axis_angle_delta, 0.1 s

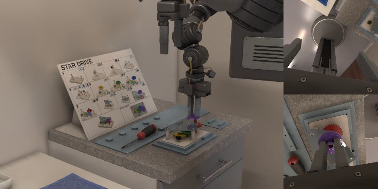R 330 -293 92, 0 0 -100, -96 29 0, 15. L 315 39 394, 0 0 -100, 0 -100 0, 110. Camera -27 1119 593, 35 -89 -29, -93 -37 0

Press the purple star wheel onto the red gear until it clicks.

right position: -0.6 -0.4 -0.7; gripper: 0.0
left position: 0.0 0.0 0.0
